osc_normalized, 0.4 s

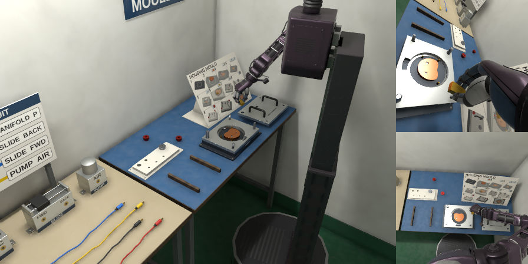R 329 -204 169, 1 0 -100, 76 65 1, 12, tips 13 27 104, 19 52 105, 5 52 105, -9 36 47, -18 35 43. Base. Camera -57 1339 1070, 31 -76 -57, -93 -37 0

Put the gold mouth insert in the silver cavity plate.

[-0.072, 0.165, 0.063, -0.006, 0.003, 0.451, 1.00, 0.000, 0.000, 0.000, 0.000, 0.000, 0.000, 0.000, 0.000, 0.000, 0.000, 0.000, 0.000, 0.000, 0.000, 0.000, 0.000, 0.000, 0.000]
